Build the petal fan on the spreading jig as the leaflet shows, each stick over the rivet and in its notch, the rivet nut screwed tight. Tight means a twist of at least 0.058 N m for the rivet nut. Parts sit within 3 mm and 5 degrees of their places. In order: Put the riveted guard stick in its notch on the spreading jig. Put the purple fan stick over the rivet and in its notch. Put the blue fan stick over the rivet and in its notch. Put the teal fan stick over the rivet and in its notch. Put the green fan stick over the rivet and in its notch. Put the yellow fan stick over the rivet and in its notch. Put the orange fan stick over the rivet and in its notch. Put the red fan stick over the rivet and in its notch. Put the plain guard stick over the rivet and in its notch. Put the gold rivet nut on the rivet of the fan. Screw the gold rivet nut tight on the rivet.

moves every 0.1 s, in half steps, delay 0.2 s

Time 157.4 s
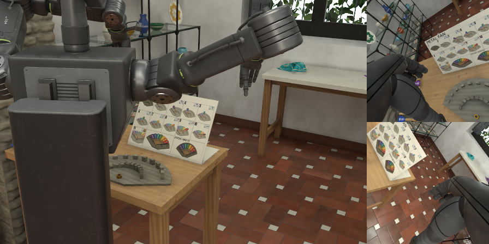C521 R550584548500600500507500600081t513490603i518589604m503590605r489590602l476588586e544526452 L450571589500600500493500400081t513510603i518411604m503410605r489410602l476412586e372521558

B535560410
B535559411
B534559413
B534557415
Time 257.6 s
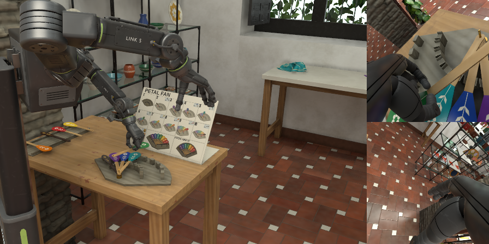C521 R508584506500600500585500553081t513490603i518589604m503590605r489590602l476588586e427526454 L447680632488599499422491562004t515474590i516452592m506462553r491464547l482465542e384590679

L510502463496482492500e430608444
L506502472498482492500e438594442
L505502480498486494500e455570449
L503502486500490496500e467550460
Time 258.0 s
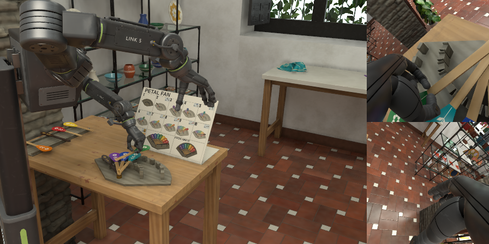C521 R508584506500600500585500553081t513490603i518589604m503590605r489590602l476588586e427526454 L450680625492599494417496555004t515474590i516452592m506462553r491464547l482465542e375605673

L501502490500494498500
hold
hold
hold
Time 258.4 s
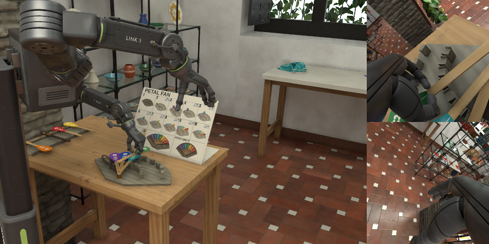C521 R508584506500600500585500553081t513490603i518589604m503590605r489590602l476588586e427526454 L451680622494600493414498550004t515474590i516452592m506462553r491464547l482465542e369615666

hold
hold
hold
L496498502
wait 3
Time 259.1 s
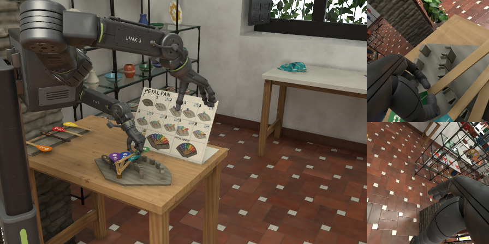C521 R508584506500600500585500553081t513490603i518589604m503590605r489590602l476588586e427526454 L451680622494600493413498550004t515474590i516452592m506462553r491464547l482465542e369615666

L498508500507500492500
L498516500513502487500e481522481
L498522498513502485500e478528473
L498524498509502489500e482526473
L498526498e491522477
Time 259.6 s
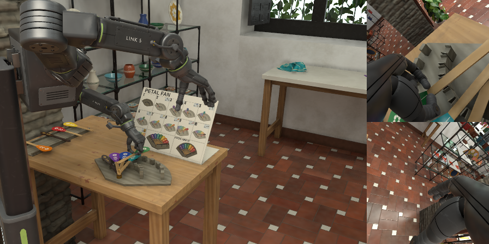C521 R508584506500600500585500553081t513490603i518589604m503590605r489590602l476588586e427526454 L451681622497600496413499550004t515474590i516452592m506462553r491464547l482465542e368616665

L498526500e495518478
L498520502
hold
hold
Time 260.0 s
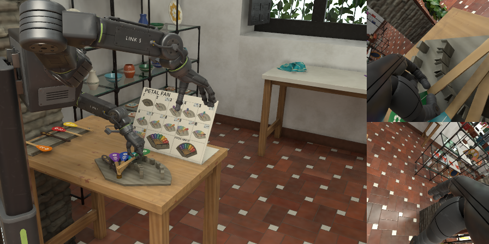C521 R508584506500600500585500553081t513490603i518589604m503590605r489590602l476588586e427526454 L451685622501600500414501551004t515474590i516452592m506462553r491464547l482465542e365620661

hold
hold
L496500498504500500500
L496500498508500500500e493512486
L498502498510500499500e493516482
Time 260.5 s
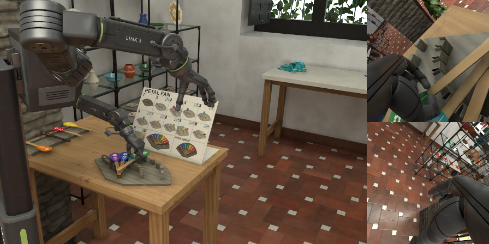C521 R508584506500600500585500553081t513490603i518589604m503590605r489590602l476588586e427526454 L451687622501600500414501551004t515474590i516452592m506462553r491464547l482465542e365621660

L498502502e491516481
L498502500506500500500e493514482
Le491512483
L498504500500500500500
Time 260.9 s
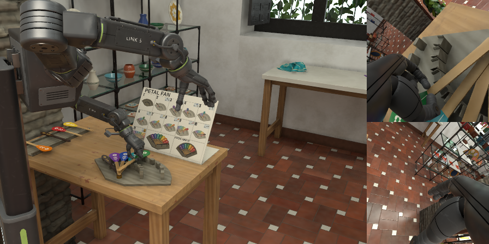C521 R508584506500600500585500553081t513490603i518589604m503590605r489590602l476588586e427526454 L451687622501600504414499551004t515474590i516452592m506462553r491464547l482465542e364623658

L498508500498500500500e495512484
L498514502496500502500e497512484
L498514502494500502500e499512482
L498510500
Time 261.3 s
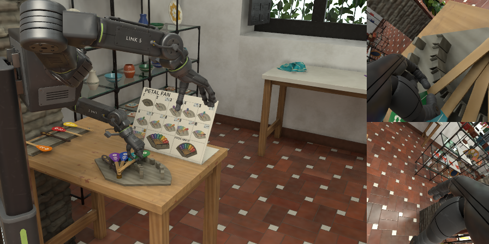C521 R508584506500600500585500553081t513490603i518589604m503590605r489590602l476588586e427526454 L451688622501600505414499551004t515474590i516452592m506462553r491464547l482465542e363624656

hold
hold
hold
Lt500496499
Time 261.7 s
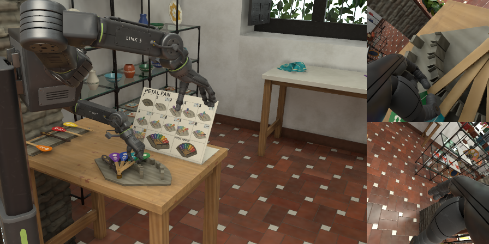C521 R508584506500600500585500553081t513490603i518589604m503590605r489590602l476588586e427526454 L451690622500600502414499551004t515474590i516452592m506462553r491464547l482465542e363626653

Lt500499499i500501499
L496500500t500501500i500499500e496506492
Lt500501500i500498500
Lt500502500i500497500
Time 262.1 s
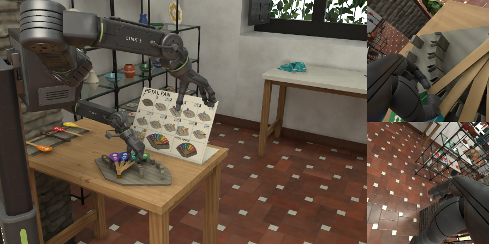C521 R508584506500600500585500553081t513490603i518589604m503590605r489590602l476588586e427526454 L451690622500600502414499551005t515474590i515452591m506462553r491464547l482465542e363626653

L498500500t500504500i499494500m500501504r500502502l500501501
Lt500502500m500500505r500501505l500502504
Lm500500505r500501505l500501503
Lm499500505r500500503l501501505
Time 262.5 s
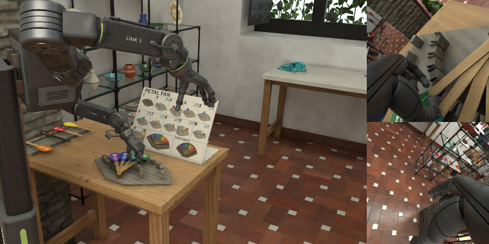C521 R508584506500600500585500553081t513490603i518589604m503590605r489590602l476588586e427526454 L451690622500600502414499551010t515477590i515447591m506463555r491466548l482465543e363627652

Lr500500502
Lt500499500m500501503r500500502l500501503e495506490
Lm500500501
Lm500500501r500500502l500500501
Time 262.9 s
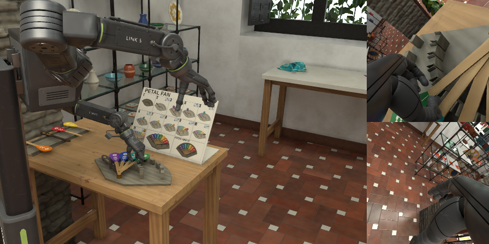C521 R508584506500600500585500553081t513490603i518589604m503590605r489590602l476588586e427526454 L451690622500600502414499551011t515477590i515445592m505463561r491466553l482467548e363627652

Lm500500501
L498496500
L498490500
L498482500e494506492
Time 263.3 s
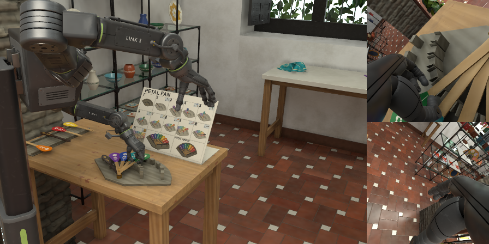C521 R508584506500600500585500553081t513490603i518589604m503590605r489590602l476588586e427526454 L451690622500600502414499551010t515477590i515445592m505463562r491466555l482467550e362627651

L496472500e489508487
L496462504500498500500
L491460519500494500500
L484462539500488500500e472496502
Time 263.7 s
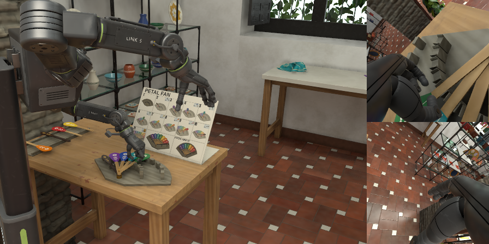C521 R508584506500600500585500553081t513490603i518589604m503590605r489590602l476588586e427526454 L451687622500600502414499551010t515476590i515445592m505463562r491466555l482467550e361628650

L472470570500480500500e456494503
L462476595500470498500e442494496
L448484625500460498500e429494490
L435490648500452498500e423492485
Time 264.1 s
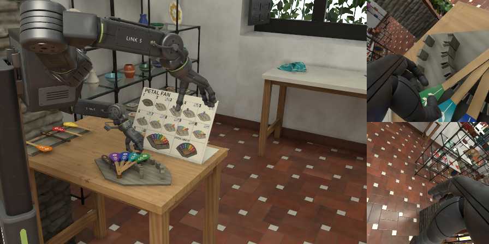C521 R508584506500600500585500553081t513490603i518589604m503590605r489590602l476588586e427526454 L449682629500600502411499545010t515476590i515445592m505463562r491466555l482467550e357628650

L424494661500448500500e424496477
L414496666500444500500e430494474
L406500664500442500500e438498468
L398502661500442500500e442492475
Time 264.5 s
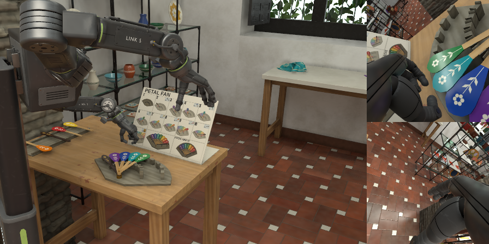C521 R508584506500600500585500553081t513490603i518589604m503590605r489590602l476588586e427526454 L440680652501600501402500521010t515476590i515445592m505463562r491466555l482467550e346626649

L393502657500442500500e452496469
L387500653502442500500e458496474
L381500648502440500500e463492480
L374500642502440502500e471496480
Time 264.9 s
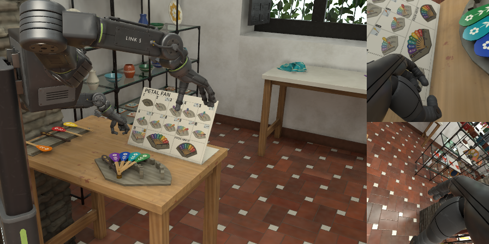C521 R508584506500600500585500553081t513490603i518589604m503590605r489590602l476588586e427526454 L425680677501600500401501490010t515476590i515445592m505463562r491466555l482467550e336625645

L368500636500440502500e481500479
L364502631500440502500
L357508623500442500500
L353516617500442500500
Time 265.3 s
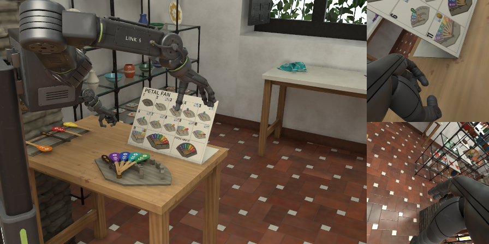C521 R508584506500600500585500553081t513490603i518589604m503590605r489590602l476588586e427526454 L406679700500600500409500459010t515476590i515445592m505463562r491466555l482467550e331624642

L349526611500442502500
L346536606500442502500
L357542593500448502500e501490522
L372542576502456502500e506488526
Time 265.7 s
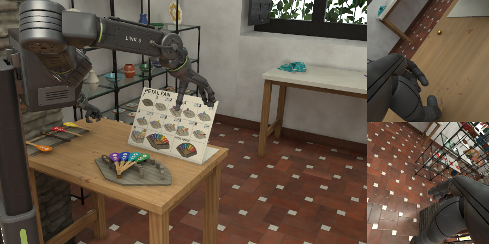C521 R508584506500600500585500553081t513490603i518589604m503590605r489590602l476588586e427526454 L383682719501600499426500433010t515476590i515445592m505463562r491466555l482467550e329624641

L399536558502464502500e507490524
L422530541502474502500
L451518525502482502500
hold
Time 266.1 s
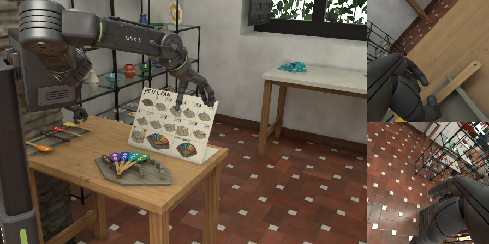C521 R508584506500600500585500553081t513490603i518589604m503590605r489590602l476588586e427526454 L364688731501600499444500417010t515476590i515445592m505463562r491466555l482467550e330622645

hold
L498502500
hold
hold
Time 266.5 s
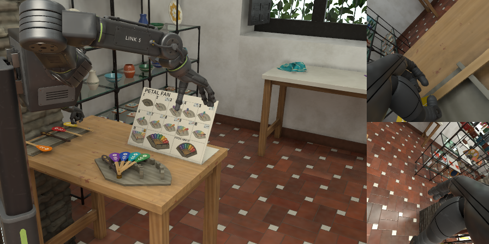C521 R508584506500600500585500553081t513490603i518589604m503590605r489590602l476588586e427526454 L359690734500600500449500414010t515476590i515445592m505463562r491466555l482467550e331621647

L498504502
L496508504500500498500
L494512506
L496514504
L498518504
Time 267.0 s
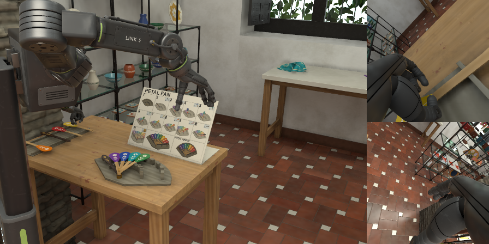C521 R508584506500600500585500553081t513490603i518589604m503590605r489590602l476588586e427526454 L359690734500600500449500414010t515476590i515445592m505463562r491466555l482467550e331621647

L498520502
L498520500
L500514500
L500508498
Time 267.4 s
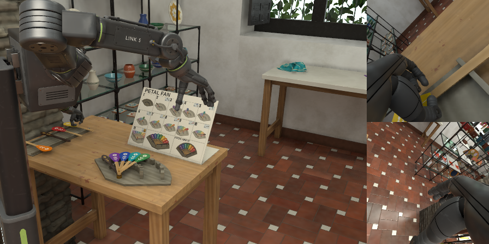C521 R508584506500600500585500553081t513490603i518589604m503590605r489590602l476588586e427526454 L359693735501600500449500414010t515476590i515445592m505463562r491466555l482467550e333621649

hold
hold
hold
hold
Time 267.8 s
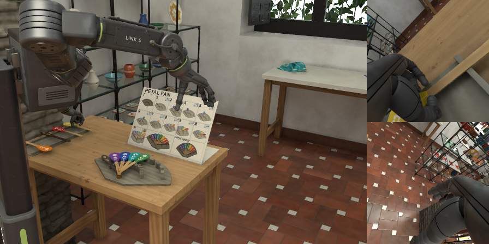C521 R508584506500600500585500553081t513490603i518589604m503590605r489590602l476588586e427526454 L359695735501600500449501414010t515476590i515445592m505463562r491466555l482467550e334622649

hold
L500500500
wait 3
Lt500495500i501505500
hold
Li501505500
Li500505500
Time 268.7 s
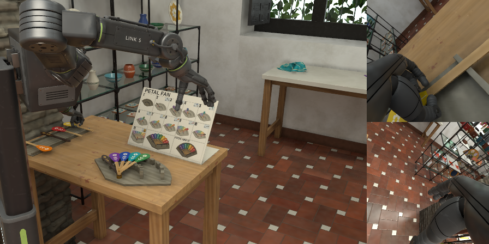C521 R508584506500600500585500553081t513490603i518589604m503590605r489590602l476588586e427526454 L359695735501600500449500414006t515474591i515447592m505463562r491466555l482467550e334622649

Lt500502499i500501499
Lt500499498i500503498m500500498r500500499l501500499
Lm500500497r500500497l501500498
Lt500497499i500504499
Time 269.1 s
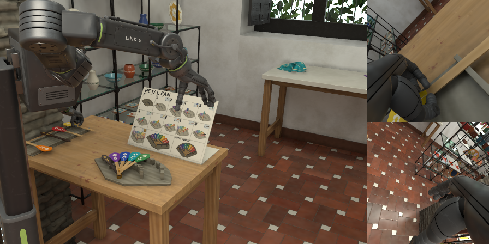C521 R508584506500600500585500553081t513490603i518589604m503590605r489590602l476588586e427526454 L359695735501600500449501414004t515474590i515450591m505463562r491466555l482467550e334622649

Lt501496499i501505499m500500497l500500498
Lt501495498i501505498r500500498l500500498
Lm500500497r500500498
Lt500494498r500500498l501499498
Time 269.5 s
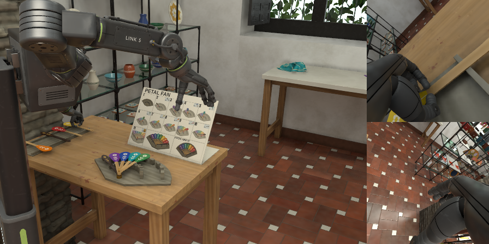C521 R508584506500600500585500553081t513490603i518589604m503590605r489590602l476588586e427526454 L359695735501600500449501414004t515474590i515451592m505463558r491466552l482467547e334622649

Lm500500497r500500498
L500496498r500499498l500499498
L500490498
L500476500m500499498r500499498l500500498
L500462498500502498500
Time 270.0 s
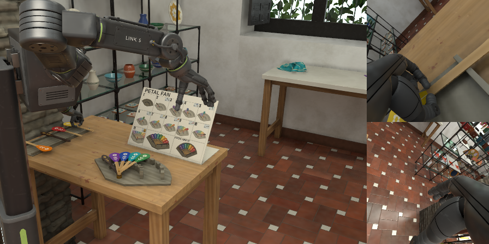C521 R508584506500600500585500553081t513490603i518589604m503590605r489590602l476588586e427526454 L359695735501600500449500414004t515473590i515451592m505463555r492466549l482466544e334622649

L507446492502510500500
L517438479500520500500
L532440462500532500500
L545448447500546500500
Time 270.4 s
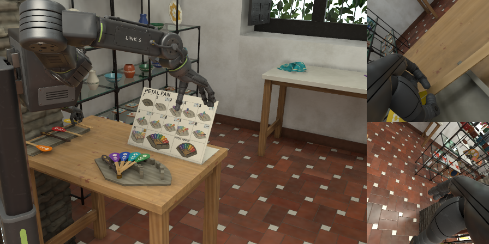C521 R508584506500600500585500553081t513490603i518589604m503590605r489590602l476588586e427526454 L359689734501600501447501415004t514473590i515451592m505462553r492465548l482466543e331621648

L564462426500562500500
L578472407500576500500
L595484388498588500500
L605492375498594500500
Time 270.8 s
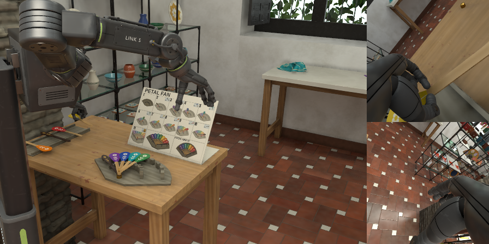C521 R507584506500600500585500553081t513490603i518589604m503590605r489590602l476588586e427526454 L367681725500600501427501431004t514473590i515451592m505462553r492465548l482466543e324619644

L612498367496596500500
L618500361496594500500
L620500358496590500500
L619500356496586500500
